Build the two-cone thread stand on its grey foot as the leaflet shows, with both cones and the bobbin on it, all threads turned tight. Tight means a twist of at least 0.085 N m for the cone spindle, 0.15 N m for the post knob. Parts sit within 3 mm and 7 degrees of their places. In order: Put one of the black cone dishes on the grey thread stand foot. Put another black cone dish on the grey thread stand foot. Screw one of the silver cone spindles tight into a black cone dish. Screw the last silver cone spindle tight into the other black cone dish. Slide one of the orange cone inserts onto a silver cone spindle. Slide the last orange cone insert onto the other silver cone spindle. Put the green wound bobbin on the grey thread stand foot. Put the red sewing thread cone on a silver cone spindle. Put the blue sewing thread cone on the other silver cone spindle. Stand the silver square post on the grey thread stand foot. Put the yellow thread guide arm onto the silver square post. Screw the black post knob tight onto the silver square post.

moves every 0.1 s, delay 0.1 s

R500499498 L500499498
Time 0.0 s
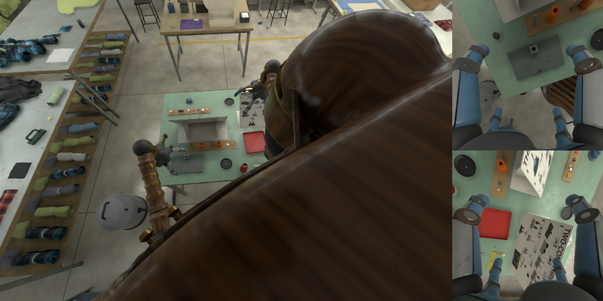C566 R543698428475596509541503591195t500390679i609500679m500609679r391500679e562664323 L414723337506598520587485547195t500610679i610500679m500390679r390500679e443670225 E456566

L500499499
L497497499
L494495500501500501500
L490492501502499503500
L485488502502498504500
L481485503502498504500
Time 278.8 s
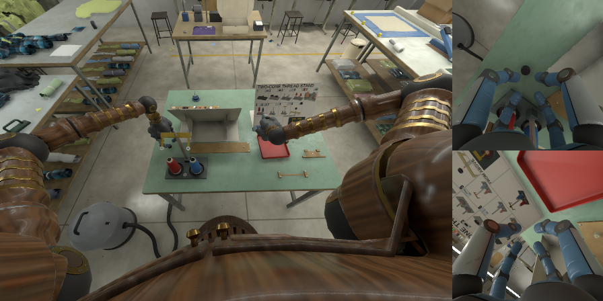C559 R563679404504563577402519489044t500468679i532500679m500532679r468500679e642573331 L411693388500600500501500600048t500534679i534500678m500466679r466500679e358590303 E489558

R503504501e503513494
R500500500501500500500e500505499
R499499499
hold
hold
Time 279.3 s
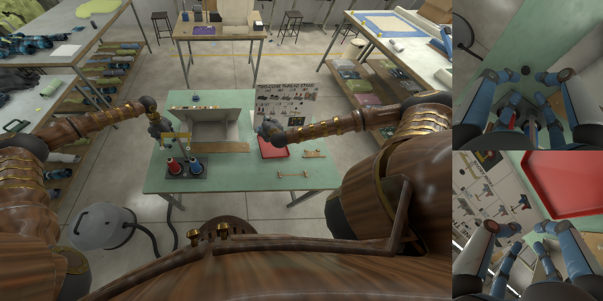C559 R565681405504562579403520489044t500468679i532500679m500532679r468500679e644576329 L411693388500600500501500600048t500534679i534500678m500466679r466500679e358590304 E489558

hold
R499499499
R498499499 L499499498
hold
L499499499
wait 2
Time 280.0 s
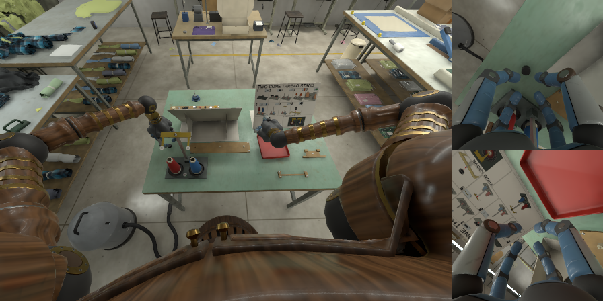C559 R564681405504562579403520489044t500468679i532500679m500532679r468500679e644576329 L411693388500600500501500600048t500534679i534500678m500466679r466500679e358590303 E489558

L496508500t500495500i496500500m500504500r504500500
L493517501
L493524501m500504500r504500500
L493526501t500498499i498500499m500502499r503500499
L496525500t500495498i493500497m500507497r507500497
L498520499501500500500t500497500i496500500m500504500r504500500
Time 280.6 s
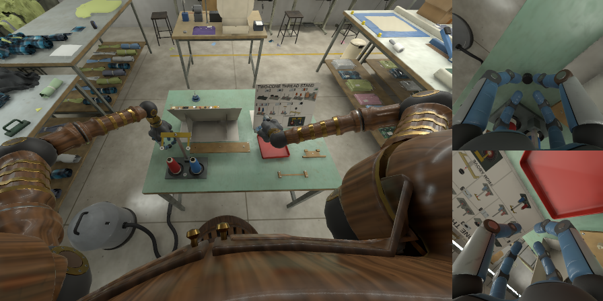C559 R564681405504562579403520489044t500468679i532500679m500532679r468500679e644576329 L408703389500600499501501600039t500529679i530500678m500470678r470500679e360596303 E489558

L500513499t500493501i492500501m500508501r508500501
L500507499t500491501i492500502m500508502r508500502
Lt500499500i500501500m500501500r501500500
Lt500497498i495500497m500506497r506500497
Lt500494496i491500494m500510494r509500494
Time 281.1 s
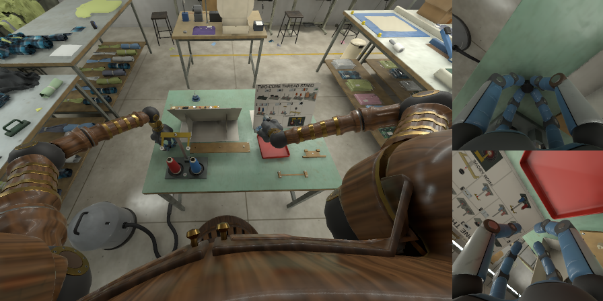C559 R564681405504562579403520489044t500468679i532500679m500532679r468500679e644576329 L407710389500600500501500600024t500521679i522500679m500477680r478500680e362600303 E489558

L500500499t500492496i489500495m500511495r511500495
Lm500510495
Li491500496
L500498499r509500495
L500494499
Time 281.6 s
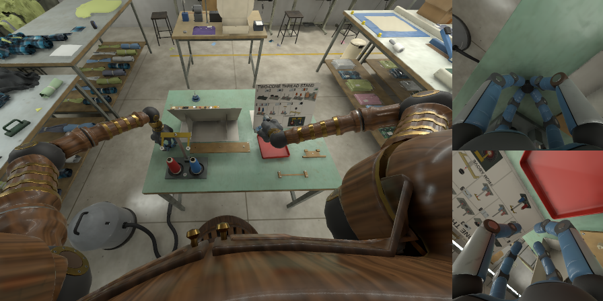C559 R564681405504562579403520489044t500468679i532500679m500532679r468500679e644576329 L407710389500600500501500600023t500521678i521500678m500479678r479500678e362600303 E489558

L500487498500499500500
L500472497500497500500e494486500
L502459495500494500500e490477499
R500498499 L503451493500492500500
L504448493500491499500
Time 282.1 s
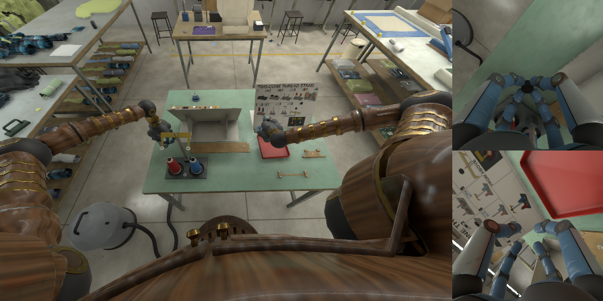C559 R564681405504562579403520489044t500468679i532500679m500532679r468500679e644576329 L409693387500600501492499600022t500521678i521500678m500479678r479500678e357591301 E489558

L504447492499490499500
L505448492499490500500e493475499
L505448491499490500500e494472500
L506448491499489500500e495473500
L507448491499488499500e496474500
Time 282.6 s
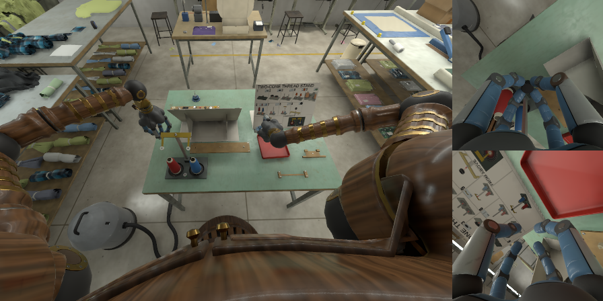C559 R564681405504562579403520489044t500468679i532500679m500532679r468500679e644576329 L411664383500600501473499596022t500521678i521500678m500479678r479500678e351576298 E489558

L508448490499488499500
L508448489499488500500
L509448488499487500500e500474502
L510449488499486500500e501474502
L511449488499485499500e502474502
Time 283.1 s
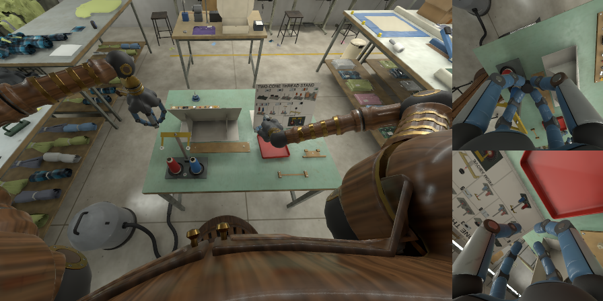C559 R564680405504562579403520489044t500468679i532500679m500532679r468500679e644576329 L416635377500600501450499586022t500521678i521500678m500479678r479500678e349561296 E489558

L513450487499484499500e502472501
L514451485499483500500e504472502
L515451484499481500500e505471502
L517452483499479499500e506472502
L520454482499476499500r508500496e507471502
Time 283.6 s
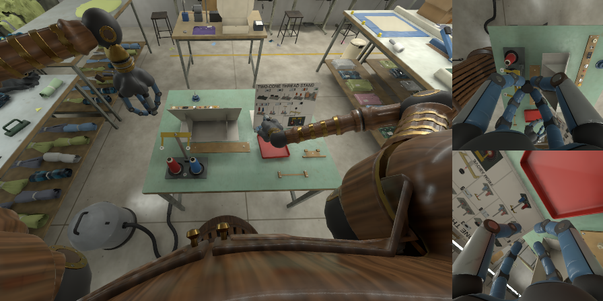C559 R564680405504562579403520489044t500468679i532500679m500532679r468500679e644576329 L424608369500600501423499563022t500521678i521500678m500479678r479500678e350545295 E489558

L522459481499473500500e508473503
L522467482499471500500e510474504
L522476483499471499500e510475503
L522487484499470499500e509479503
L520497487499470499500e509486505
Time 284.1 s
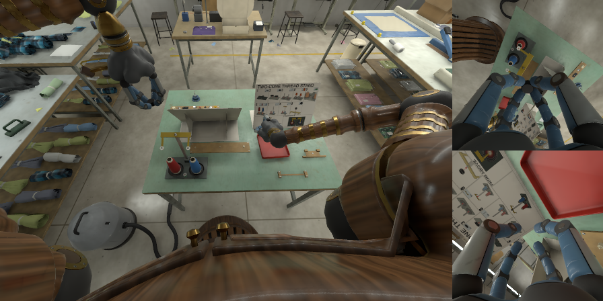C559 R564681405504562579403520489044t500468679i532500679m500532679r468500679e644576330 L436593360499600501401499513022t500521678i521500678m500479678r479500678e354529296 E489558

L516509490500470499500e508492506
L513519494500470499500i490501495m499509495e506496506
L510528497500470499500
L506534500500471499500
L503537503500474499500e503512510
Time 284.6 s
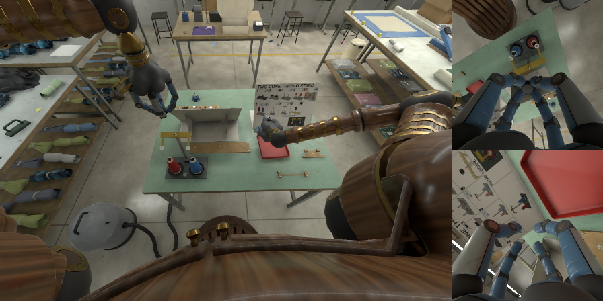C559 R564681405504562579403520489044t500468679i532500679m500532679r468500679e643576330 L443605358500600500410500456022t500521678i521500678m500479678r479500678e357528299 E489558

L500537505500477500500e503512510
L498532506500482500500e503511509
L497525505501487500500
L497519503501492500500
L498514501501496499500
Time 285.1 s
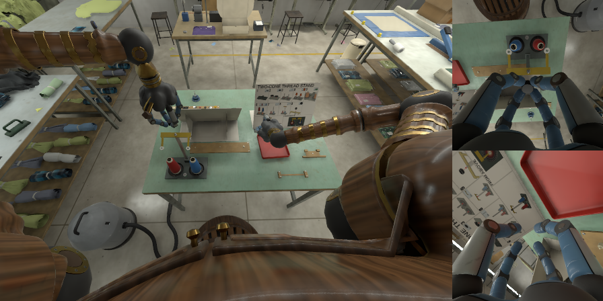C559 R564681405504562579403520489044t500468679i532500679m500532679r468500679e644576329 L443622361499600500428499430022t500521678i521500677m500479678r479500678e358533303 E489558

L499508500501498499500
L499504498
hold
Li490500495r508501497
hold
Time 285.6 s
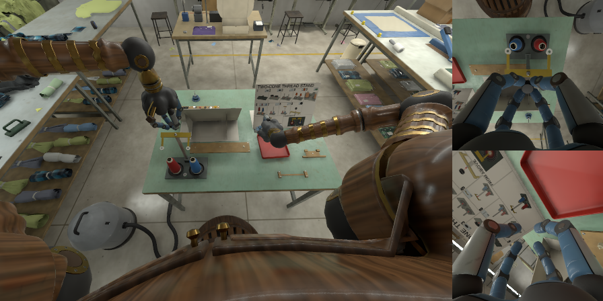C559 R564681405504562579403520489044t500468679i532500679m500532679r468500679e644576329 L443625361500600500430500429022t500521678i521500677m500479678r479500678e358535303 E489558

hold
hold
L499501499500492500500
L499503499500481500500e504497503
L499504499500470500500
